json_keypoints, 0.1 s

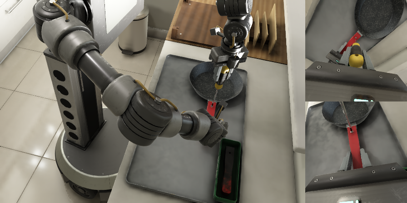R 533 -68 38, -14 71 -69, 98 19 0, 27. L 519 3 209, 0 1 -100, 74 68 1, 33. Base. Camera 588 -800 941, -24 61 -76, 90 43 6
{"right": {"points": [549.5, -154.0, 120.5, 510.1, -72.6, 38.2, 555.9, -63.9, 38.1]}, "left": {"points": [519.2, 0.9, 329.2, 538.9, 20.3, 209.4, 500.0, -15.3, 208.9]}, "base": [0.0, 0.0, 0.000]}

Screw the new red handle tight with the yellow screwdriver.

{"right": {"points": [549.5, -154.5, 120.6, 523.0, -70.1, 38.8, 542.9, -66.3, 38.8]}, "left": {"points": [519.7, 0.9, 322.5, 536.4, 16.3, 202.8, 503.2, -10.9, 202.3]}}
